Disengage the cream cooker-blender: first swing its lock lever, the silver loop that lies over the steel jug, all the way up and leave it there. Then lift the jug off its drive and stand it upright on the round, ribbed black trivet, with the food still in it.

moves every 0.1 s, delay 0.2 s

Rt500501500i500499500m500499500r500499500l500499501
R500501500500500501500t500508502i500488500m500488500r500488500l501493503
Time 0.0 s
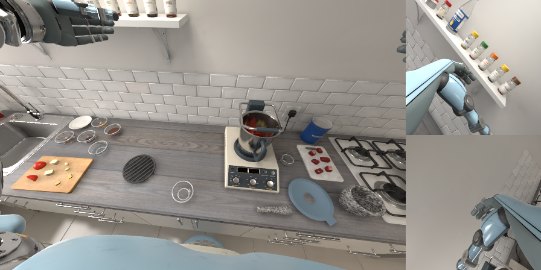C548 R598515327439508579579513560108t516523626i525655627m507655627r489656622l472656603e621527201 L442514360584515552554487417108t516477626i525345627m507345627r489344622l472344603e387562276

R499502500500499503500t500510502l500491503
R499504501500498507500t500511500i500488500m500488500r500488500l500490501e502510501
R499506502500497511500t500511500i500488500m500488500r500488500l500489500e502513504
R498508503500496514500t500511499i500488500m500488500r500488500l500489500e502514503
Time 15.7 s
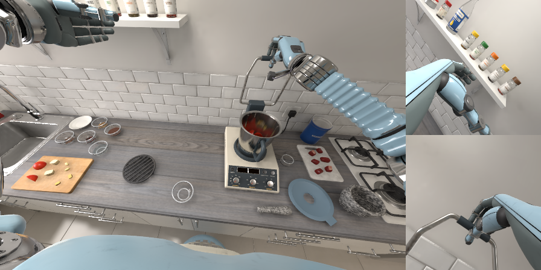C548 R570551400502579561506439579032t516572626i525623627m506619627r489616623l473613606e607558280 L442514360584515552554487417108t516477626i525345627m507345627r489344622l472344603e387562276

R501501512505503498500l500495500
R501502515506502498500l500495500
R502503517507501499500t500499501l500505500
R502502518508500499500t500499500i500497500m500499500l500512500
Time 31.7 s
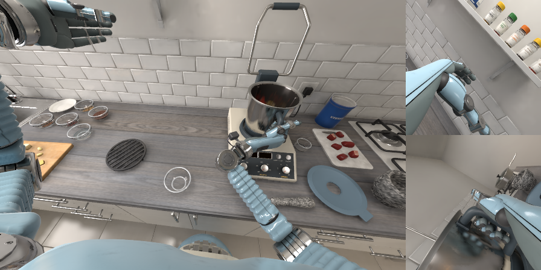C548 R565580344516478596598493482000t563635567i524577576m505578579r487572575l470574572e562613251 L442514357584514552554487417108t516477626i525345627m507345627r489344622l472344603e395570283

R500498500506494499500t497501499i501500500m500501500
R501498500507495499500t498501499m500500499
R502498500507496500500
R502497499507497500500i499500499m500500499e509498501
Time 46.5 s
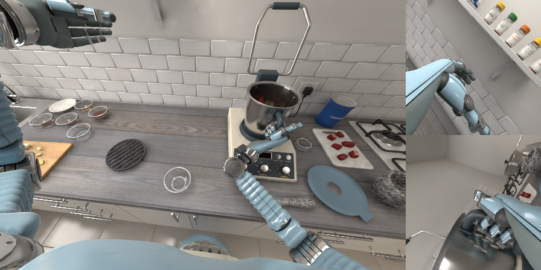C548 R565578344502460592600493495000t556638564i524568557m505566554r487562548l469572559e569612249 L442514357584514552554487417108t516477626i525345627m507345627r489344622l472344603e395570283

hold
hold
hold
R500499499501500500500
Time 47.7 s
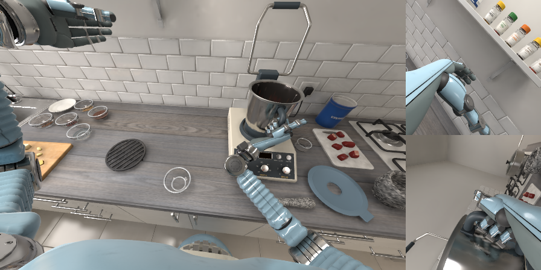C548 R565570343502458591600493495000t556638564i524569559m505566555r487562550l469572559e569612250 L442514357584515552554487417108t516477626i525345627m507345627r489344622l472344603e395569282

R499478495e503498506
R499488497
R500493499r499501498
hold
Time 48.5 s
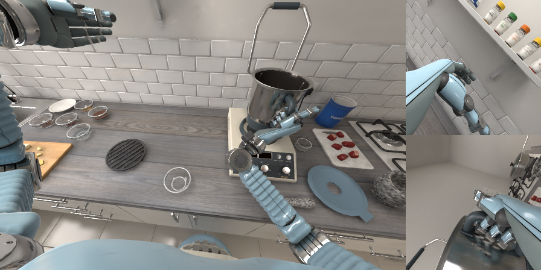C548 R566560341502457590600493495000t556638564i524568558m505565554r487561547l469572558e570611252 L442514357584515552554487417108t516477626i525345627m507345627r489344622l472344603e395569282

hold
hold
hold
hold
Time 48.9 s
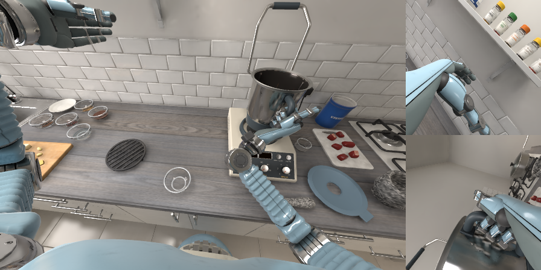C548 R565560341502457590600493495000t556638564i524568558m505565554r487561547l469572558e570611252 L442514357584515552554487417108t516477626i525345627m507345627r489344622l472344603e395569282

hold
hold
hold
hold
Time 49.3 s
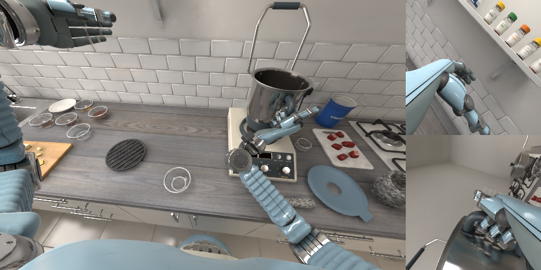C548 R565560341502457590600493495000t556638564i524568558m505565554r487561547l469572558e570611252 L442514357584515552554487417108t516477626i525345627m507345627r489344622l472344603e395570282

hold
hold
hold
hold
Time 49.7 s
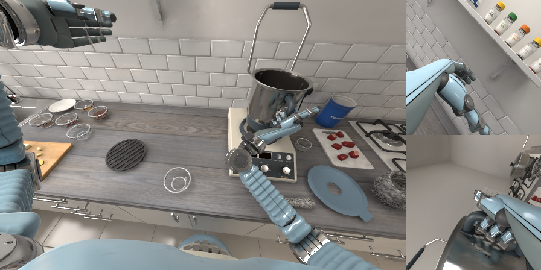C548 R566560341502457590600493495000t556638564i524568558m505565554r487561547l469572558e570611252 L442514357584515552554487417108t516477626i525345627m507345627r489344622l472344603e395570282

hold
hold
hold
hold
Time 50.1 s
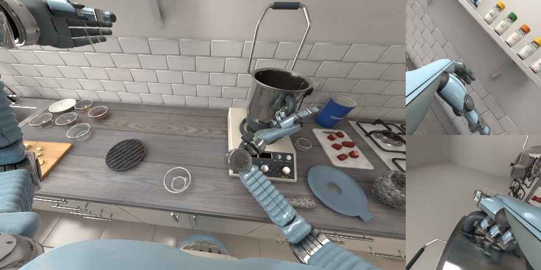C548 R565560341502457590600493495000t556638564i524568558m505565554r487561547l469572558e570611252 L442514357584515552554487417108t516477626i525345627m507345627r489344622l472344603e395570282

hold
hold
hold
hold
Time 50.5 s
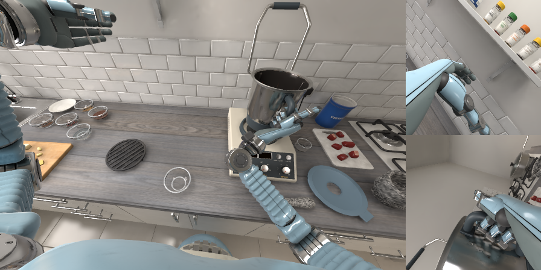C548 R565560341502457590600493495000t556638564i524568558m505565554r487561547l469572558e570611252 L442514357584515552554487417108t516477626i525345627m507345627r489344622l472344603e395570282

hold
hold
hold
hold
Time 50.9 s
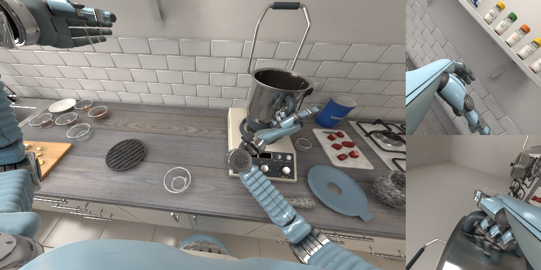C548 R565560341502457590600493495000t556638564i524568558m505565554r487561547l469572558e570611252 L442514357584515552554487417108t516477626i525345627m507345627r489344622l472344603e395570282

hold
hold
hold
hold
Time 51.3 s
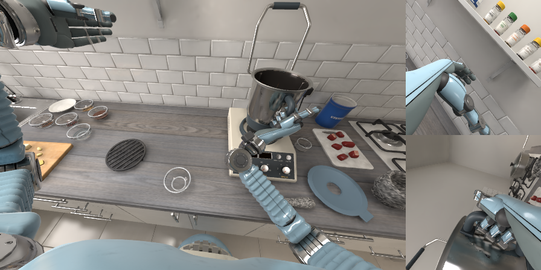C548 R565560341502457590600493495000t556638564i524568558m505565554r487561547l469572558e570611252 L442514357584515552554487417108t516477626i525345627m507345627r489344622l472344603e395570282

hold
hold
hold
hold
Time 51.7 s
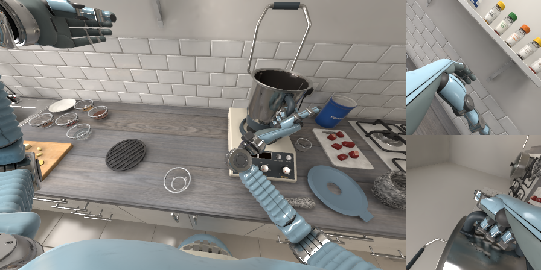C548 R565560341502457590600493495000t556638564i524568558m505565554r487561547l469572558e570611252 L442514357584515552554487417108t516477626i525345627m507345627r489344622l472344603e395570282

hold
hold
hold
hold
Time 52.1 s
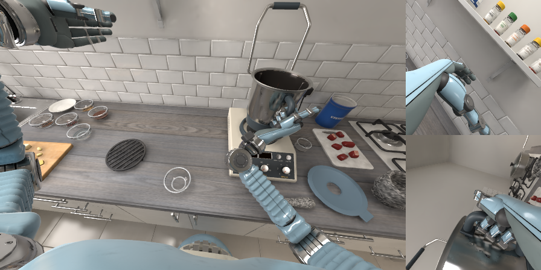C548 R565560341502457590600493495000t556638564i524568558m505565554r487561547l469572558e570611252 L442514357584515552554487417108t516477626i525345627m507345627r489344622l472344603e395570282

hold
hold
hold
hold
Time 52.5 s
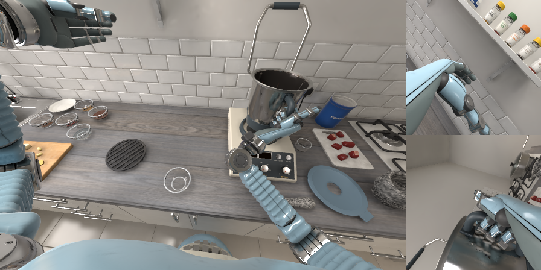C548 R565560341502457590600493495000t556638564i524568558m505565554r487561547l469572558e570611252 L442514357584515552554487417108t516477626i525345627m507345627r489344622l472344603e395570282

hold
hold
hold
hold
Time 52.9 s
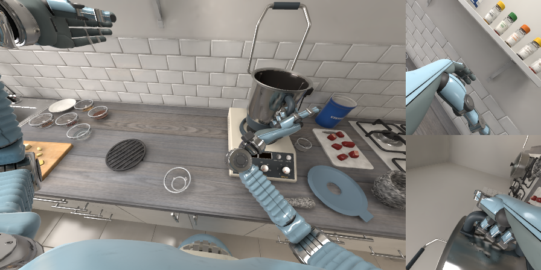C548 R565560341502457590600493495000t556638564i524568558m505565554r487561547l469572558e570611252 L442514357584515552554487417108t516477626i525345627m507345627r489344622l472344603e395570282

hold
hold
hold
hold
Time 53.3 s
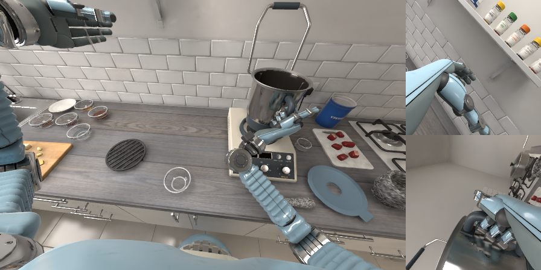C548 R565560341502457590600493495000t556638564i524568558m505565554r487561547l469572558e570611252 L442514357584515552554487417108t516477626i525345627m507345627r489344622l472344603e395570282

hold
hold
hold
hold
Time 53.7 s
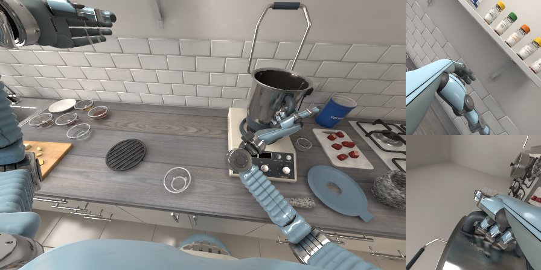C548 R565560341502457590600493495000t556638564i524568558m505565554r487561547l469572558e570611252 L442514357584515552554487417108t516477626i525345627m507345627r489344622l472344603e395570282

hold
hold
hold
hold
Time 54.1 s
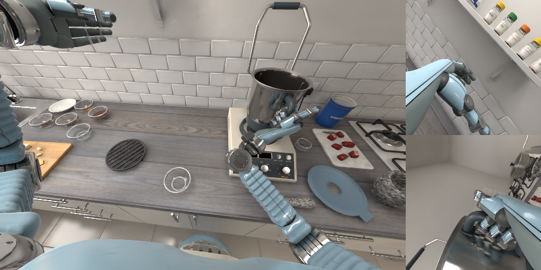C548 R565560341502457590600493495000t556638564i524568558m505565554r487561547l469572558e570611252 L442514357584515552554487417108t516477626i525345627m507345627r489344622l472344603e395570282

hold
hold
hold
hold
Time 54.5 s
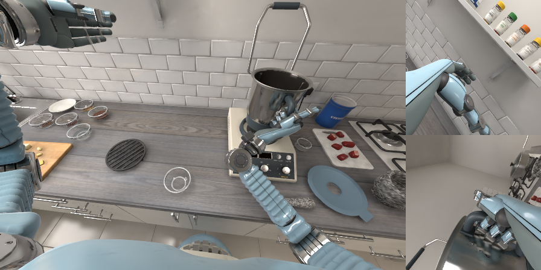C548 R565560341502457590600493495000t556638564i524568558m505565554r487561547l469572558e570611252 L442514357584515552554487417108t516477626i525345627m507345627r489344622l472344603e395570282

hold
hold
hold
hold
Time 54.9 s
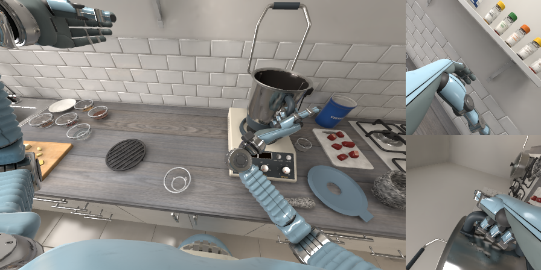C548 R565560341502457590600493495000t556638564i524568558m505565554r487561547l469572558e570611252 L442514357584515552554487417108t516477626i525345627m507345627r489344622l472344603e395570282

hold
hold
hold
hold
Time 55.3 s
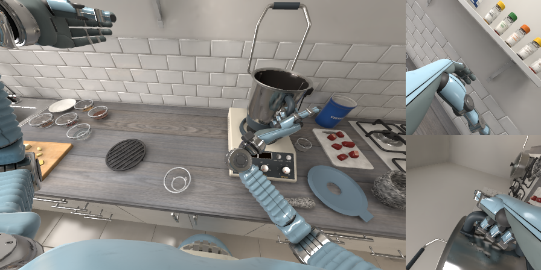C548 R565560341502457590600493495000t556638564i524568558m505565554r487561547l469572558e570611252 L442514357584515552554487417108t516477626i525345627m507345627r489344622l472344603e395570282

hold
hold
hold
hold
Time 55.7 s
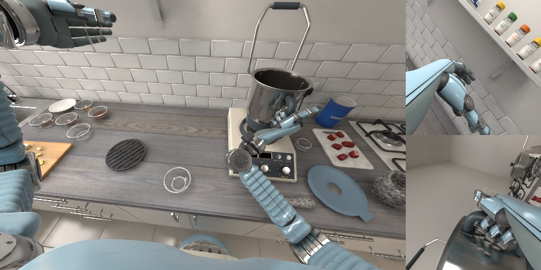C548 R565560341502457590600493495000t556638564i524568558m505565554r487561547l469572558e570611252 L442514357584515552554487417108t516477626i525345627m507345627r489344622l472344603e395570282

hold
hold
hold
hold
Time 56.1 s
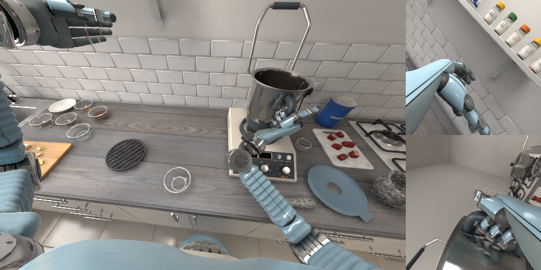C548 R565560341502457590600493495000t556638564i524568558m505565554r487561547l469572558e570611252 L442514357584515552554487417108t516477626i525345627m507345627r489344622l472344603e395570282

hold
hold
hold
hold
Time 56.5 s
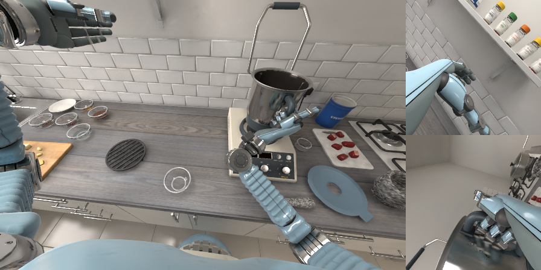C548 R565560341502457590600493495000t556638564i524568558m505565554r487561547l469572558e570611252 L442514357584515552554487417108t516477626i525345627m507345627r489344622l472344603e395570282

hold
hold
hold
hold
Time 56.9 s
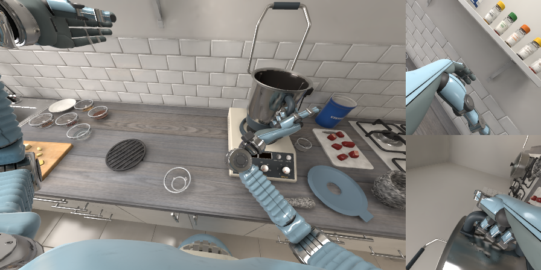C548 R565560341502457590600493495000t556638564i524568558m505565554r487561547l469572558e570611252 L442514357584515552554487417108t516477626i525345627m507345627r489344622l472344603e395570282

hold
hold
hold
hold
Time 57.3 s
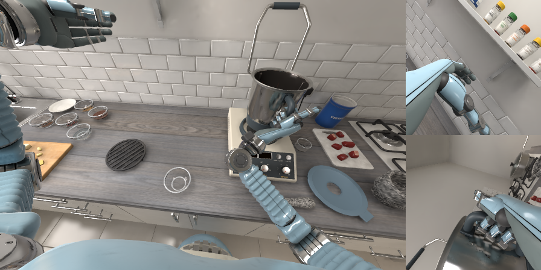C548 R565560341502457590600493495000t556638564i524568558m505565554r487561547l469572558e570611252 L442514357584515552554487417108t516477626i525345627m507345627r489344622l472344603e395570282

hold
hold
hold
hold
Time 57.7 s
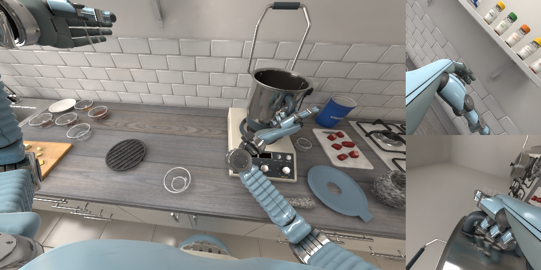C548 R565560341502457590600493495000t556638564i524568558m505565554r487561547l469572558e570611252 L442514357584515552554487417108t516477626i525345627m507345627r489344622l472344603e395570282

hold
hold
hold
hold
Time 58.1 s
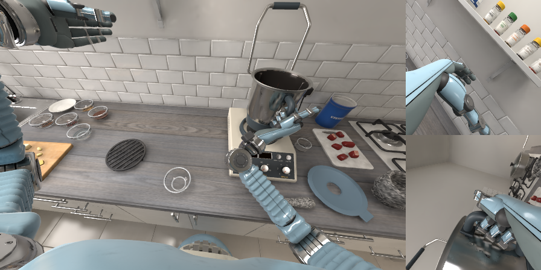C548 R565560341502457590600493495000t556638564i524568558m505565554r487561547l469572558e570611252 L442514357584515552554487417108t516477626i525345627m507345627r489344622l472344603e395570282

hold
hold
hold
R494496498504498500500
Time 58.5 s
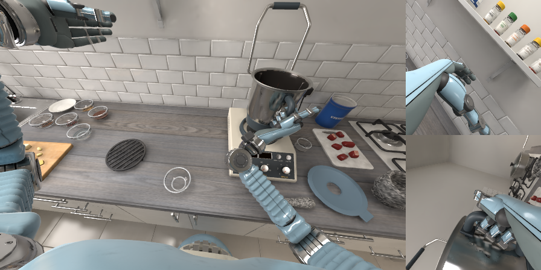C548 R565560341502457590600493495000t556638564i524568558m505565554r487561547l469572558e570611252 L442514357584515552554487417108t516477626i525345627m507345627r489344622l472344603e395570282

R487496497504496500500
R476495495504493500500
R466495493504490500500
R458495492504487500500e494502498
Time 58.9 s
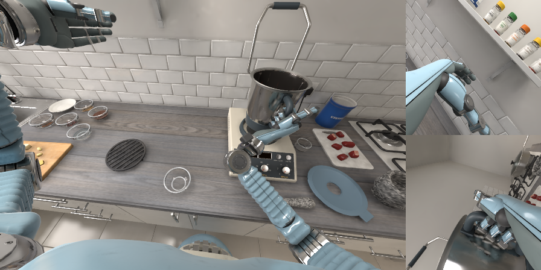C548 R561560340498457590600493499000t556638564i524568558m505565554r487561547l469572558e568611251 L442514357584515552554487417108t516477626i525345627m507345627r489344622l472344603e394570282

R453496492504486500500e494502500
R451495493505485500500e491502502
R451495495505485500500e489502503
R451495496504485500500m500502499e489501505
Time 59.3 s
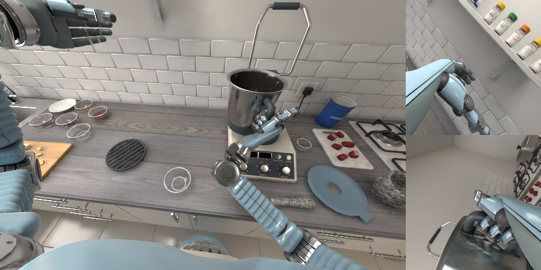C548 R542560337481456588598493518000t556638564i524568558m505565554r487561547l469572558e564613250 L442514357584515552554487417108t516477626i525345627m507345627r489344622l472344603e395570282

R450496497503484501500e488500507
R450496498503484501500e487500509
R450496499503485501500e487499510
R450496499503485501500e486498511
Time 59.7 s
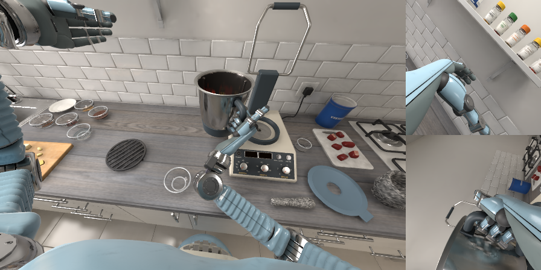C548 R519560335461456581592493540000t556638564i524568558m505565554r487561547l469572558e558614252 L442514357584515552554487417108t516477626i525345627m507345627r489344622l472344603e395570282

R450496500504485501500e486497512
R450498501503485501500e485497513
R450498501502485502500e484496514
R450498502502485502500e483495514
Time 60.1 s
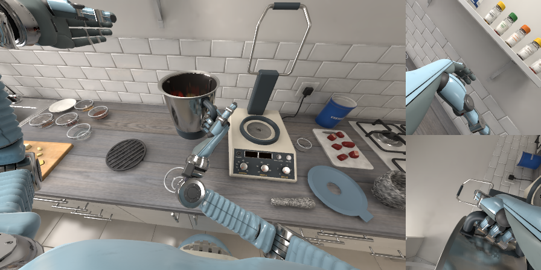C548 R497560335445455570581492559000t556638564i524568558m505565554r487561547l469572558e551613256 L442514357584514552554486417108t516477626i525345627m507345627r489344622l472344603e395570282

R449498502503485502500e482494515
R450499503502486502500e482493515
R450499503502486502500e484488522
R451500504502486503500e488480535
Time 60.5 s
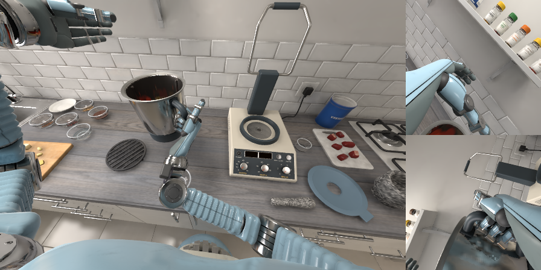C548 R474560335431455556566492575000t556638564i524568558m505565554r487561547l469572558e543610262 L442514357584514552554486417108t516477626i525345627m507345627r489344622l472344603e395569282

R451503504501486503500e488473542
R452506505501486502500e486470541
R454509505501487502500e482468537
R459514505501489502500e479468530
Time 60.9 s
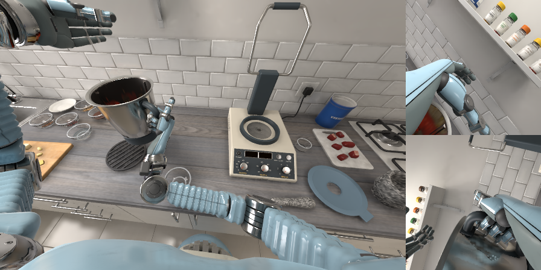C548 R451563336420455540549492587000t556638564i524568558m505565554r487561547l469572558e537600277 L442514357584514552554486417108t516477626i525345627m507345627r489344622l472344603e395570282

R466519504500492502500e476472521
R476524503500495502500e478485507
R485526502501497503500e480498495
R492524500e485503491
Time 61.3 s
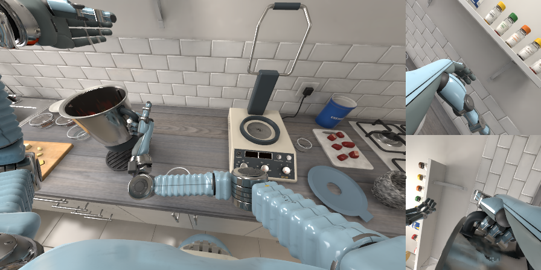C548 R433572337415455527535492593000t556638564i524568558m505565554r487561547l469572558e528590286 L442514357584514552554486417108t516477626i525345627m507345627r489344622l472344603e395570282

R497519499e488504491
R500513499e492503493
R501506499e494502495
Re496500497
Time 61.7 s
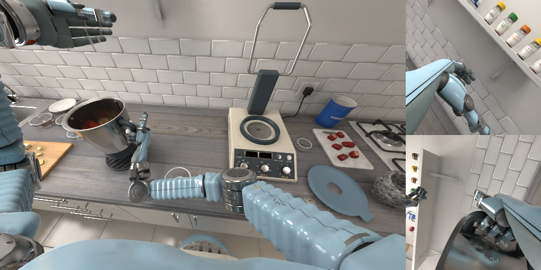C548 R429583338414455526533491594000t556638564i524568558m505565554r487561547l469572558e524591283 L442514357584514552554486417108t516477626i525345627m507345627r489344622l472344603e395569282

R501497499
hold
hold
hold
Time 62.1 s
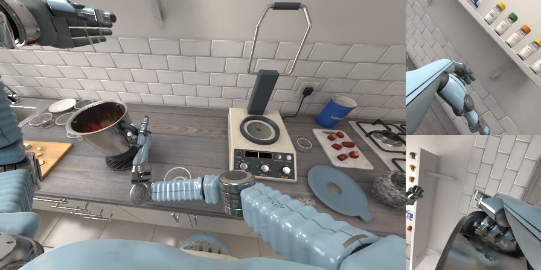C548 R429585338414455526533492594000t556638564i524568558m505565554r487561547l469572558e523591282 L442514357584514552554486417108t516477626i525345627m507345627r489344622l472344603e395570282

hold
hold
hold
hold
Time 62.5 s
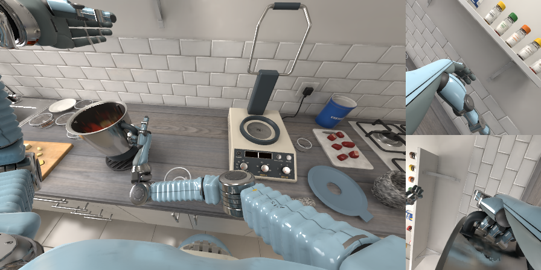C548 R429585338414455526533492594000t556638564i524568558m505565554r487561547l469572558e523591282 L442514357584514552554486417108t516477626i525345627m507345627r489344622l472344603e395570282

R501496499
hold
hold
hold
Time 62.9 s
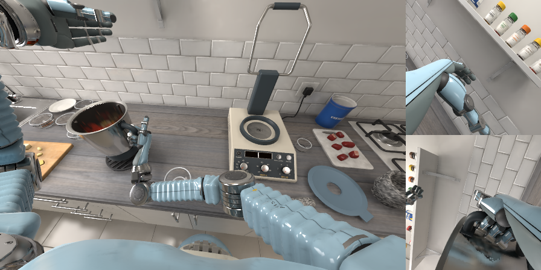C548 R429585338414455526533492594000t556638564i524568558m505565554r487561547l469572558e523591282 L442514357584514552554486417108t516477626i525345627m507345627r489344622l472344603e395570282

hold
hold
hold
hold
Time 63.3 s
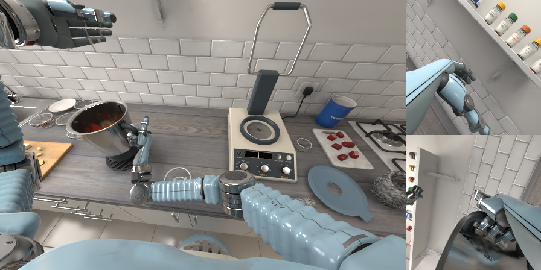C548 R430585338414455526533492594000t556638564i524568558m505565554r487561547l469572558e523591282 L442514357584514552554486417108t516477626i525345627m507345627r489344622l472344603e395570282

hold
hold
hold
hold
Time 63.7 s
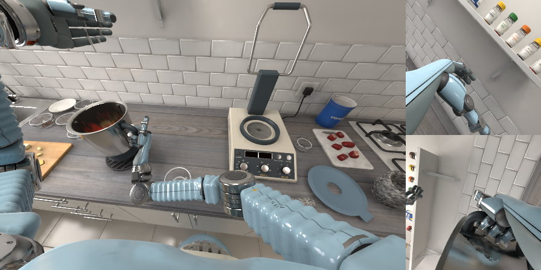C548 R430585338414455526533492594000t556638564i524568558m505565554r487561547l469572558e523591282 L442514357584514552554486417108t516477626i525345627m507345627r489344622l472344603e395570282

hold
hold
hold
hold
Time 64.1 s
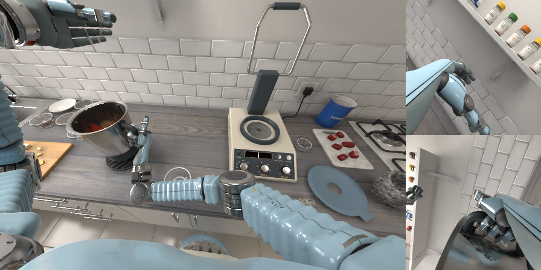C548 R430585338414455526533492594000t556638564i524568558m505565554r487561547l469572558e523591282 L442514357584514552554486417108t516477626i525345627m507345627r489344622l472344603e395570282

hold
hold
hold
hold
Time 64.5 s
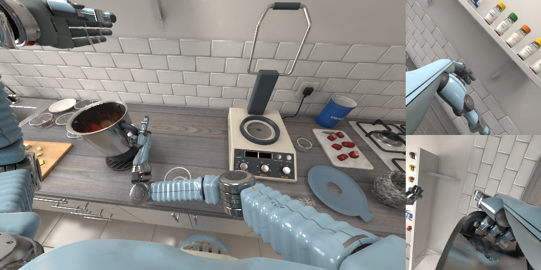C548 R430585338414455526533492594000t556638564i524568558m505565554r487561547l469572558e523591282 L442514357584514552554486417108t516477626i525345627m507345627r489344622l472344603e395570282

hold
hold
hold
hold
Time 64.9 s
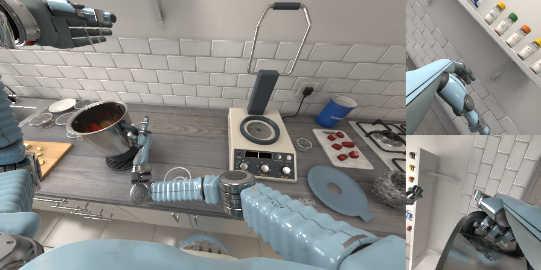C548 R430585338414455526533492594000t556638564i524568558m505565554r487561547l469572558e523591282 L442514357584514552554486417108t516477626i525345627m507345627r489344622l472344603e395570282

hold
hold
hold
hold
